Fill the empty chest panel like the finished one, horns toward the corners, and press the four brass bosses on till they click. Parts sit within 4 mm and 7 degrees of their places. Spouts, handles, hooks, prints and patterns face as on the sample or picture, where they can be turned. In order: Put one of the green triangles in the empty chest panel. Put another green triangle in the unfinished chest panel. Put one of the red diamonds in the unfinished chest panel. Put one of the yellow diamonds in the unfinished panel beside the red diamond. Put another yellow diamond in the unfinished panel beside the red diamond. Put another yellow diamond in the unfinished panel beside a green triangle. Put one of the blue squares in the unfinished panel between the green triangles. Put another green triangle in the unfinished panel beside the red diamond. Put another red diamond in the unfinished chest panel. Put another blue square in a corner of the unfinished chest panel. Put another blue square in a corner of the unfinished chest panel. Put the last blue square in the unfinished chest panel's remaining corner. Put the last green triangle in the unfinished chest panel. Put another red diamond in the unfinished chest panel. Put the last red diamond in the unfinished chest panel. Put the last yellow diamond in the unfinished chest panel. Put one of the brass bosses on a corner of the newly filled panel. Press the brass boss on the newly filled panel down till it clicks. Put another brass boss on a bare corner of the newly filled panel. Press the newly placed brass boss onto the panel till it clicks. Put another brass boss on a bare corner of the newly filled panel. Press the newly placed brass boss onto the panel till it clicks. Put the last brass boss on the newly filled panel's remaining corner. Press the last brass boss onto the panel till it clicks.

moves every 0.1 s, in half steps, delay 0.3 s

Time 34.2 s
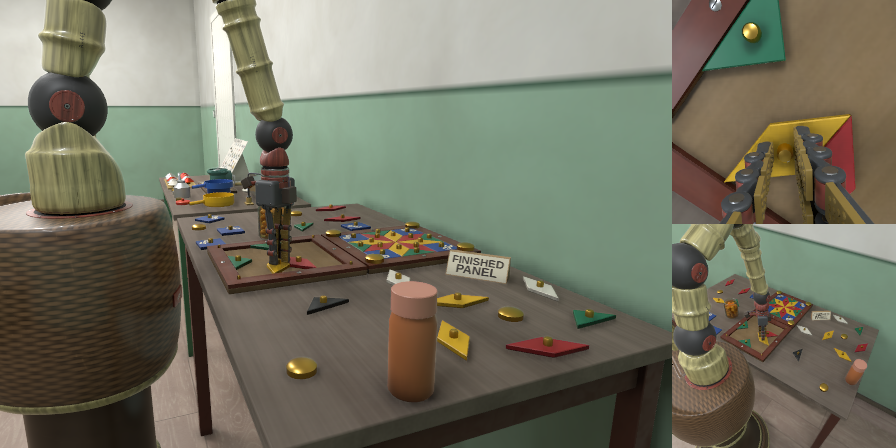C513 R469576517500600500547500588023e433410501

R502468496502500499514
R521450487502498499500
R544442475500496500500
R572452464500494500500
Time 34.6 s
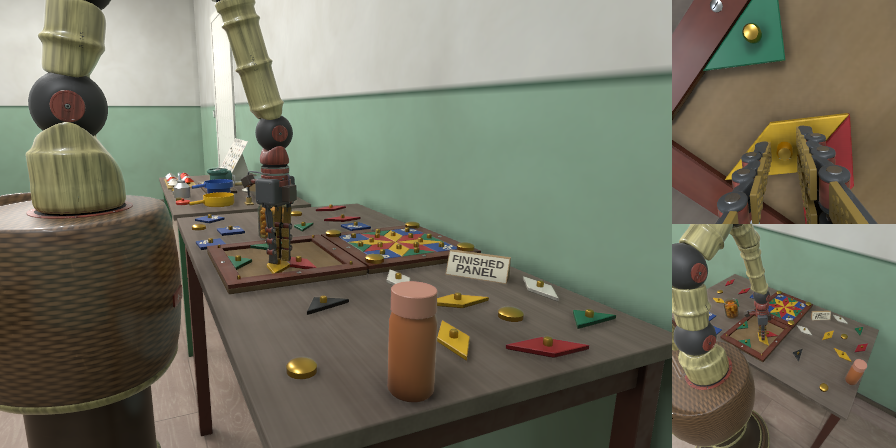C513 R469572517500600500547499588023e431408500

R590470454498492501500
R599484449498492501500
R600492448499492498500
R599496449499492498500
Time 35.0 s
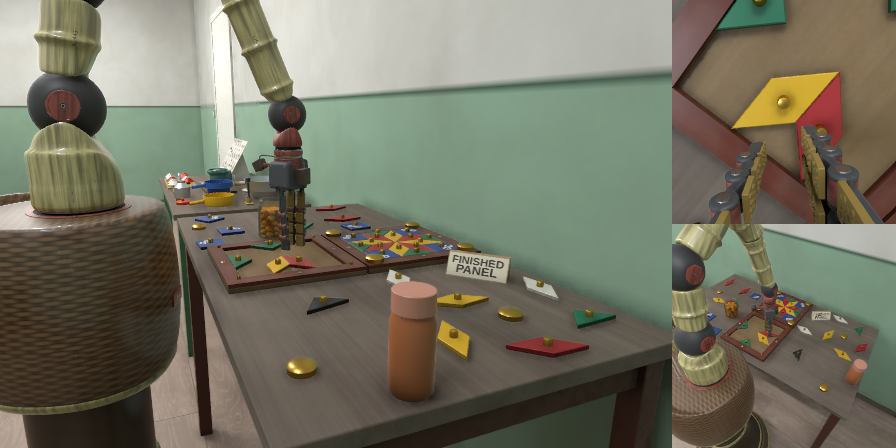C513 R482564510500600501543499590037e432405493

R597496447499490498500
R600496448499490498500
R600498448500492497500
R600498448500492497500
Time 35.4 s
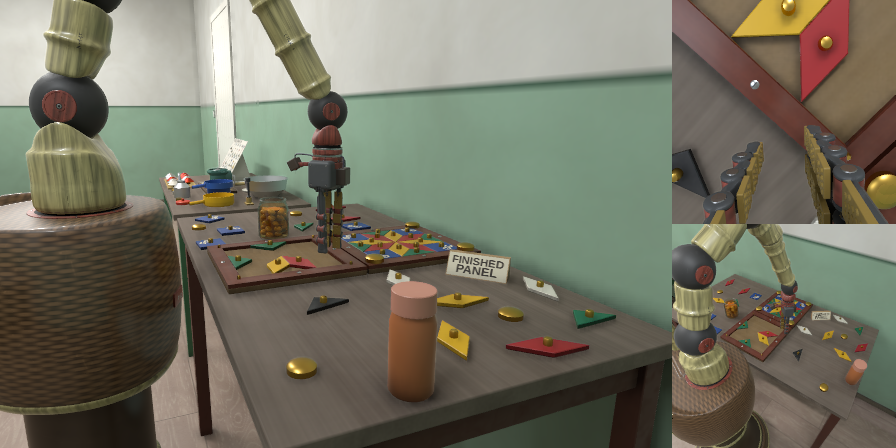C513 R504563499500600500537500593037e443409487

R599498449499492498500
R599496449497490497500
R599496449499492498500
R599498449500492497500
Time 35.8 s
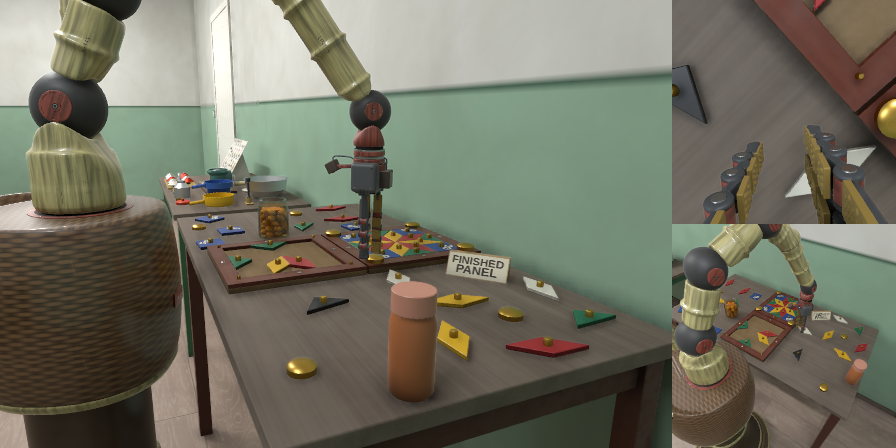C513 R528563487499600500531500595037e454417482

R599502449500492497500
R596510449500492497500
R591518453499492498500
R572534461499494498500
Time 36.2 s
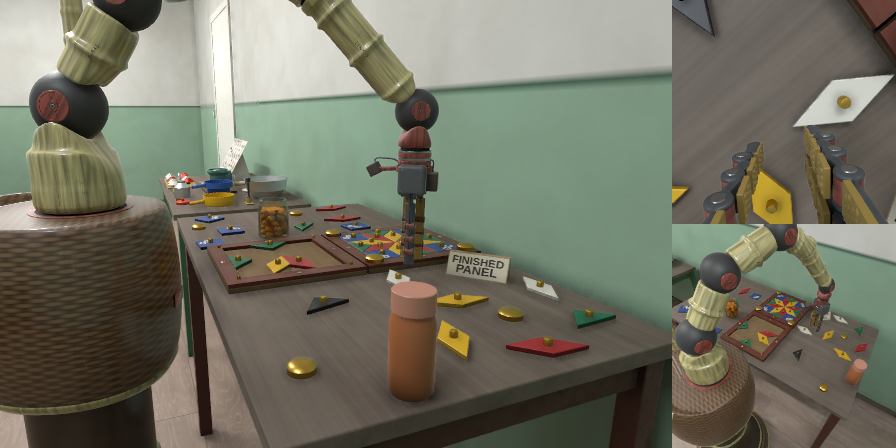C513 R546564478500600500525500597037e465427477

R550544475500496497500
R524540488
R506528495499498496500
R497512500
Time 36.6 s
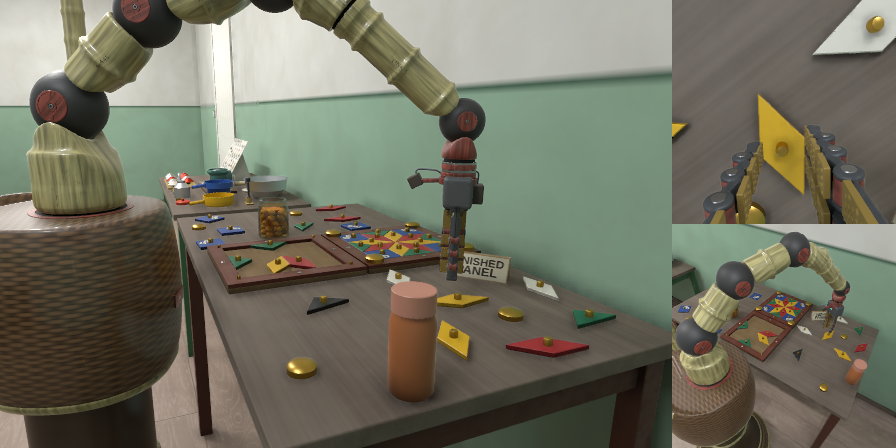C513 R563572469499600500521500598037e475441472

Re517510504
hold
hold
R497506500
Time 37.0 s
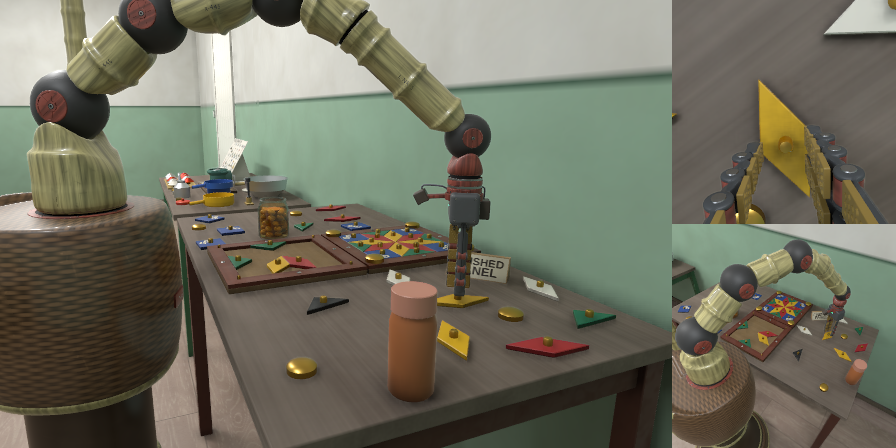C513 R563575469501600500520500598037e477443472

R497514500500500500481
R497516500
R498512501
hold
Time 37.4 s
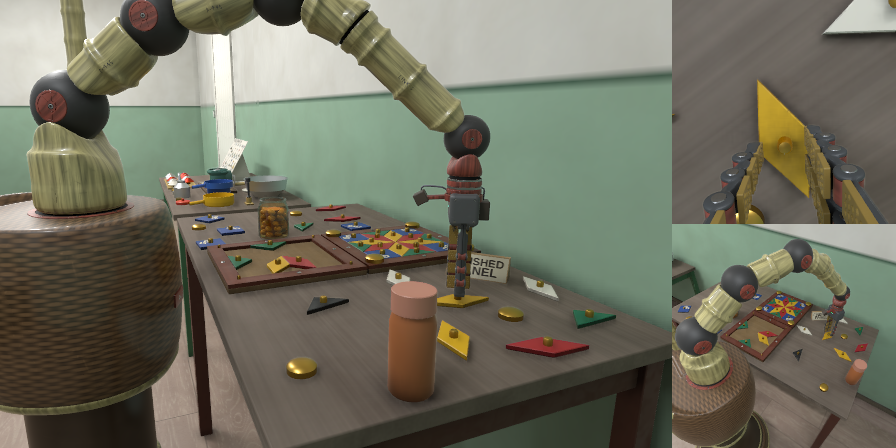C513 R563576469501600500520500598037e477444472

R497498500
hold
R497496497500500500476
hold
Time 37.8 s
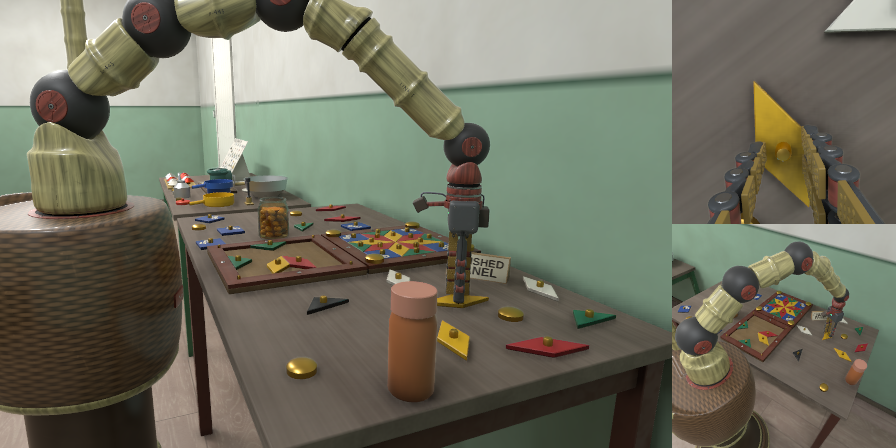C513 R563578469501600500520500598024e478445472

hold
hold
R497494500
R497484500
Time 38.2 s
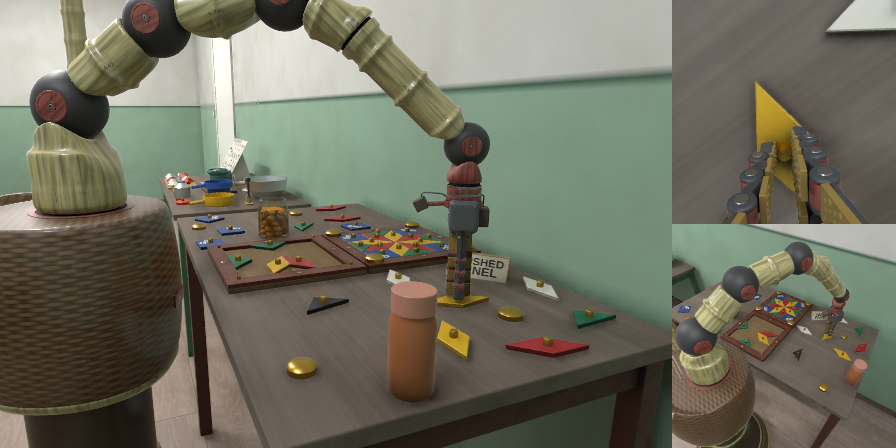C513 R563578469501600500520500598013e478445472

R496468501
R487444509500502500500
R472428519
R451430538500502500500
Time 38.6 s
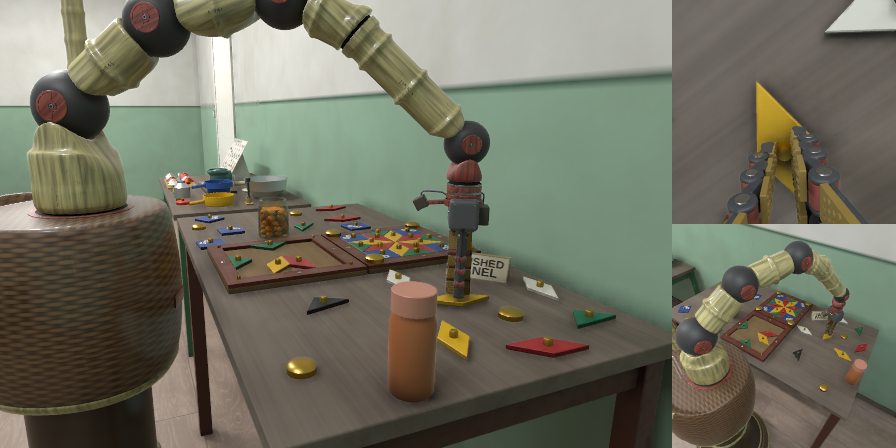C513 R563576469501600500520500598012e477443472

R431446555501504502500
R417468566501506502500
R414482569
R413494570500504503500
